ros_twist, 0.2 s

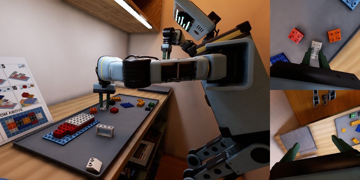R 402 -201 1125, -1 0 -100, 0 100 0, 110. L 585 312 865, 0 0 -100, 91 41 0, 25. Camera 115 890 1125, 43 -87 -22, -89 -46 6

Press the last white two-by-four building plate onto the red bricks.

right_twist: {linear: {x: 0.000, y: 0.000, z: 0.000}, angular: {x: 0.00, y: 0.00, z: 0.00}}
right_gripper: {position: 0.110}
left_twist: {linear: {x: -0.012, y: 0.079, z: 0.106}, angular: {x: 0.00, y: 0.00, z: -0.09}}
left_gripper: {position: 0.015}
